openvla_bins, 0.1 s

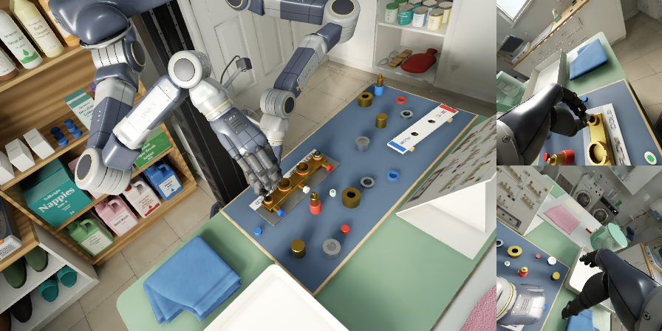R 21 -2 667, 22 66 72, 64 45 -62, 96, tips 15 -12 123, 21 106 124, 4 106 125, -13 107 122, -28 104 102. L 46 58 865, 22 66 72, 52 -70 49, 9, tips 15 -35 124, 24 -59 126, 5 -59 125, -10 -42 56, -22 -41 51. Base. Camera 780, -22 -66 -71

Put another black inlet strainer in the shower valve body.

128 128 128 128 128 128 255 128 128 128 128 128 128 128 128 128 128 128 128 128 128 128 129 131 131 128 128 128 0 128 128 128 128 128 128 128 128 128 128 128 128 128 128 128 128 128 128
